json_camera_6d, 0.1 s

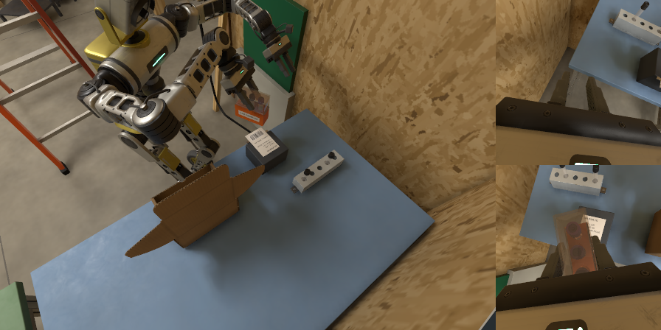R 20 -208 784, 51 64 57, -47 76 -45, 44. L 169 -379 970, 55 76 35, -66 65 -37, 29. Base. Camera 1656, -1 -50 -86
{"right": {"position": [0.020, -0.208, 0.784], "rotation": [0.720, 0.035, -0.693, -0.466, 0.765, -0.445], "gripper": 0.044}, "left": {"position": [0.169, -0.379, 0.970], "rotation": [0.504, 0.026, -0.863, -0.664, 0.651, -0.368], "gripper": 0.029}, "base": [0.000, 0.000, 0.000]}

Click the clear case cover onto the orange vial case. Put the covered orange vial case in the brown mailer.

{"right": {"position": [0.020, -0.208, 0.784], "rotation": [0.720, 0.034, -0.693, -0.466, 0.765, -0.445], "gripper": 0.034}, "left": {"position": [0.168, -0.379, 0.970], "rotation": [0.504, 0.026, -0.863, -0.664, 0.651, -0.368], "gripper": 0.029}, "base": [-0.004, 0.000, -0.003]}
